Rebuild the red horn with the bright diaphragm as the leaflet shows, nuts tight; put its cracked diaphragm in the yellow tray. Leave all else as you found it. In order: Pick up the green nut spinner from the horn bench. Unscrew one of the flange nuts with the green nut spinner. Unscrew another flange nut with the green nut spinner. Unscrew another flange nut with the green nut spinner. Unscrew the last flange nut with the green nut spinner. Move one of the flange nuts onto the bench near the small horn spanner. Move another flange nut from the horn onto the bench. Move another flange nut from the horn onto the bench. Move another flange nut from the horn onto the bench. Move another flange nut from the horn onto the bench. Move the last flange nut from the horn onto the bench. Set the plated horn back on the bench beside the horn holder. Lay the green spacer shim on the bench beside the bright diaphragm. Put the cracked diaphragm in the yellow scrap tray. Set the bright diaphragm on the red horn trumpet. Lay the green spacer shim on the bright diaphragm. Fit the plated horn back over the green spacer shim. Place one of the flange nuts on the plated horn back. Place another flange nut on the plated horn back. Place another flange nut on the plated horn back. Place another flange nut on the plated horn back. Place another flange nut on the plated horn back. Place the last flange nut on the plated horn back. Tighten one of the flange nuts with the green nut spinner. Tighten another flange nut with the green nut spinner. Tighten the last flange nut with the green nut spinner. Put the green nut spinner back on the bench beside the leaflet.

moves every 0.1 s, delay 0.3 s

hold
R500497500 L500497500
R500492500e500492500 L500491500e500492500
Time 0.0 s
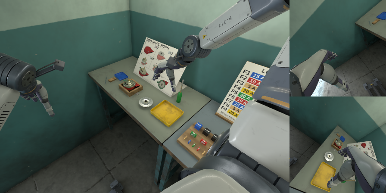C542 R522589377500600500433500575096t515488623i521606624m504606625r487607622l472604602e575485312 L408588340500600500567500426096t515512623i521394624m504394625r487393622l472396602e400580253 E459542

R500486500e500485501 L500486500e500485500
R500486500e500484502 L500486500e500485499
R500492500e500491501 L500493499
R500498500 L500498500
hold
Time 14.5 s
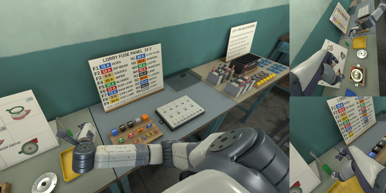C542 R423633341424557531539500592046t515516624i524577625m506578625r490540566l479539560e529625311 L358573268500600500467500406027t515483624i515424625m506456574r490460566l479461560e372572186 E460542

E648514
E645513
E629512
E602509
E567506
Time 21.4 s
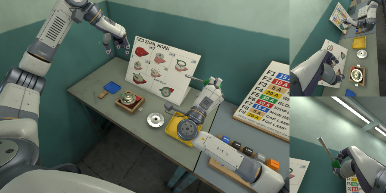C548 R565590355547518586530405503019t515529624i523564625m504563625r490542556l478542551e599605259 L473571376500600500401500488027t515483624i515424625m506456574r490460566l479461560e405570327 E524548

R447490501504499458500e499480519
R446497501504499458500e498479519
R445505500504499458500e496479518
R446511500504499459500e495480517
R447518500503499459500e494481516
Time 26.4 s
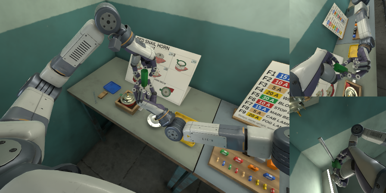C548 R499591354490443581401500488019t513529624i520564625m504564625r490543556l478542551e594580282 L500580355499600501401499487020t515477624i515428625m506457574r490460566l479461560e414578329 E524548

Lt500496500i500504500
Lt500501500i500504500
Lt500498499i500503499
Lt500492498i501507498m500500498r500500498l500500498
Lt501487497i502511497m500500497r500500497l501500497
Lt501487497m500500497r500500497
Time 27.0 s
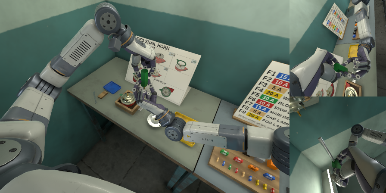C548 R499591354490443581401500488019t513529624i520564625m504564625r490543556l478542551e594580282 L500580355499600501401499487012t515473625i515434626m506457574r490460566l479461560e414578329 E524548

Li501511497m500500497r500500497l501499497
Lm500500497r500500497
Lt501488497m500500497r500500497l500500498
Lm500500497r500500497l500500498
hold
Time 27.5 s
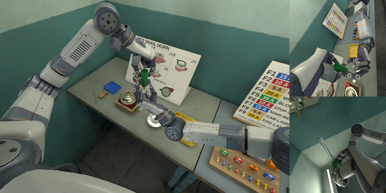C548 R499591354490443581401500488019t513529624i520564625m504564625r490543556l478542551e594580282 L499580355499600501401499487010t515471624i516435625m506456571r490460563l479461556e414578329 E524548

Rt502532487i500482494m501484493 Lm500500497r500499497l500499498
Rt500511497i501494498m501494498
Rt500499500i500501500m500501500 Lm500500497l500499498
Rt500497500i499503500m499503500 Lm500499498r500499499
Rt500496500i499505500m499505500
Rt501486500i500515500m500514500r500499502l500499501
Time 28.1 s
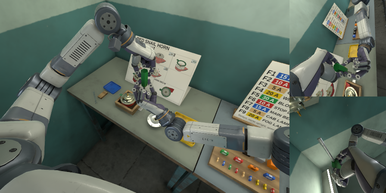C548 R499591354490443581401500488020t513528624i522564625m505564625r490543556l478542551e594580282 L499580355499600501401499488010t515471624i515435625m507456565r490459558l478459553e414578329 E524548

Rt501488500i502512500m501511500r500498506l501497503 Lm500499499r499499499l500499499
Rt501493500i502506500m502507500r500499504l501498505
Rt501500500i502500500m502501500l500499503
Rr500500502l500500502
Rl500500502
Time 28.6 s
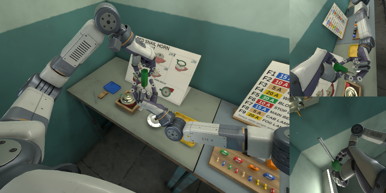C548 R499591355490443581401500488045t514516624i521577625m504576625r490542559l478540553e594580282 L500580355499600501401499487011t515471624i515435625m507455563r490458557l478459551e414578329 E524548

Rr500500502
R500500499r500500502l501500502
R500500496r500500502
R501500491r500500502l500500502
R502500485
R503500479r500499501l500500501
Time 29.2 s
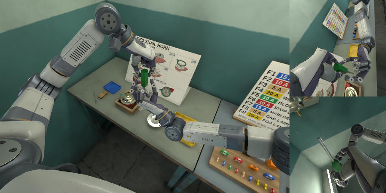C548 R499591354490443581401500488046t515516624i523577625m506578625r490541564l479539558e594580282 L500580355499600501401499487011t515471624i515435625m507454562r490458556l478458551e414578329 E524548

R504499474500500502500r500499501e511502491
R505497472499499504500 L500500500500501500500
R508493478497496510500 L499500502500505500500
R512488486495494516500 L497501505500510500500
R516483497493491524500 L495501511500519500500
